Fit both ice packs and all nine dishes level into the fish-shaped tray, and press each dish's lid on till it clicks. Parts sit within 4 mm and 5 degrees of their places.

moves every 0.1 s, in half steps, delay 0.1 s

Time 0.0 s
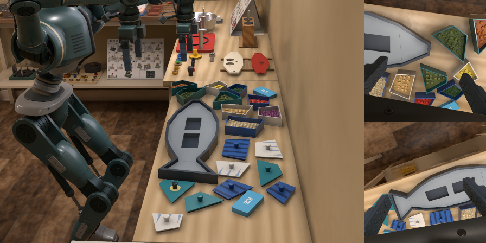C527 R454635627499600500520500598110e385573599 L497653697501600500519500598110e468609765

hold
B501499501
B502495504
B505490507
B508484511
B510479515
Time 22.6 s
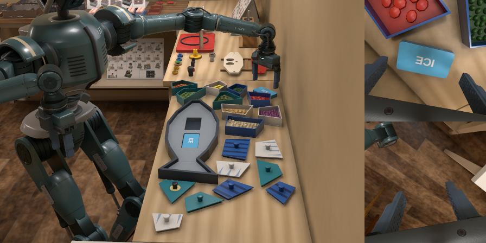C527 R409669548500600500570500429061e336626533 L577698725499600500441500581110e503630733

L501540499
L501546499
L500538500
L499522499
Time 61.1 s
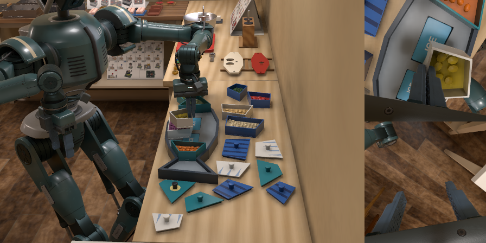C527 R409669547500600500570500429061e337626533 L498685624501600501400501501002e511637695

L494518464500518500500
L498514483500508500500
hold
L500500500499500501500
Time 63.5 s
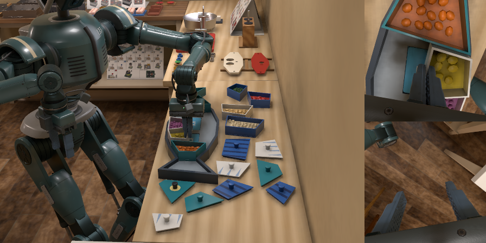C527 R409669548500600500570500429061e336626533 L496697617501600500401501514002e510643690

L497508500
hold
L500504500
L500506500
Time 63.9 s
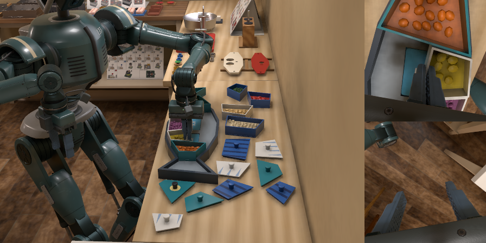C527 R409669548500600500570500429061e336626533 L496699617501600500401501514002e510643690

L500506500
L500508500
L500500500
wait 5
L500500500500500500510
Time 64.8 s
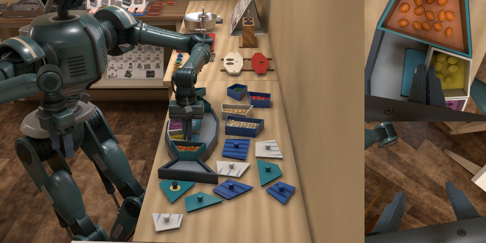C527 R409669548500600500570500429061e336626533 L496699617501600500401500514002e510643690

hold
hold
hold
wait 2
L500480500
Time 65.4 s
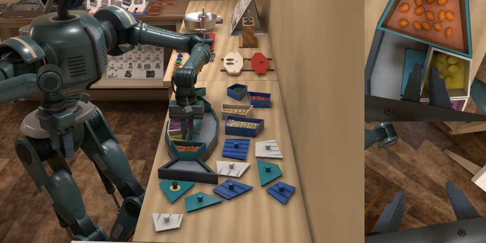C527 R409669548500600500570500429061e336626533 L496699617501600500401501514012e510643690

L503460503
L508446512500494500500
L518450525500484500500
L537472551500466500500
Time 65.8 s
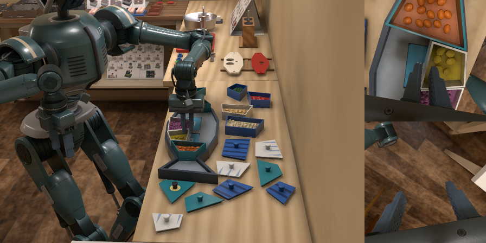C527 R409669547500600500570500429061e336626533 L497690619501600500401501511012e511639693

L556496577500450500500
L565510592500442500500
L569512597500440500500
L571512598500438500500
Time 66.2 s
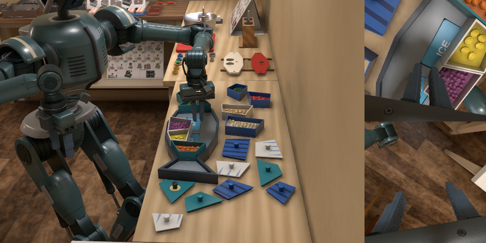C527 R409669548500600500570500429061e336626533 L509689635501600500404501474012e510638713

L571514598500436500500
L572514600500436500500
L571512598500438500500
L569512600500438500500
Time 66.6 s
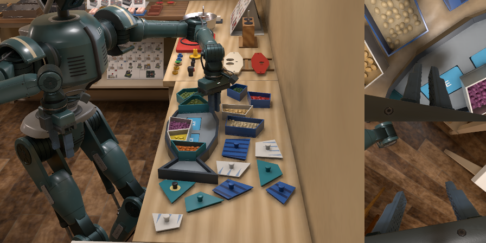C527 R409669548500600500570500429061e336626533 L524692657500600499426500432012e504637731

L569512597501438499500
L567512594501442499500
L560512584500448500500
L545508562500460500500
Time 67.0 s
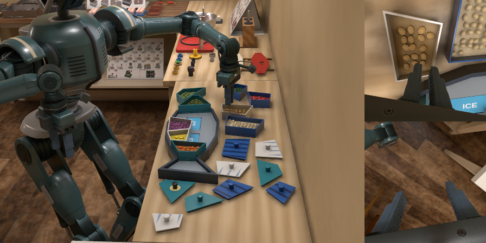C527 R409669548500600500570500429061e336626533 L538695677501600500463500407012e498635742

L530504540501474499500
L514502520501488499500
L504502507500496500500
L500500500
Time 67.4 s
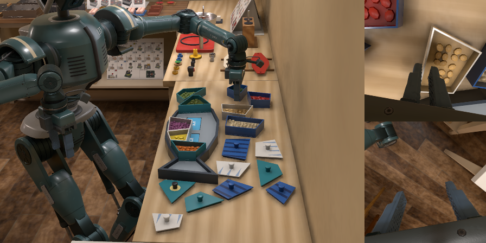C527 R409669548500600500570500429061e336626533 L544695685501600500479500402012e497634743

hold
hold
hold
L500520497e503496497
L500538497
